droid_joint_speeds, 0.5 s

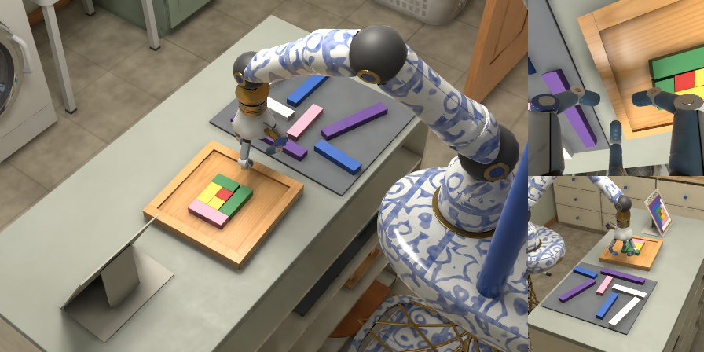R joints -44 39 -36 99 27 51 -50, 516 147 67, 0 -1 -100, 68 73 -1, 48, tips 0 -32 133, 28 16 133, -27 16 133. Torso joints 532. Base. Camera -224 1037 1315, 41 -51 -75, -79 -62 -1

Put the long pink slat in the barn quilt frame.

[0.33, 0.03, -0.29, 0.14, 0.24, 0.01, 0.48, 0.67, 0.000, 0.000, 0.000, 0.000, 0.000, 0.000, 0.000, 0.000, 0.000, 0.002, 0.000, 0.000, 0.000]
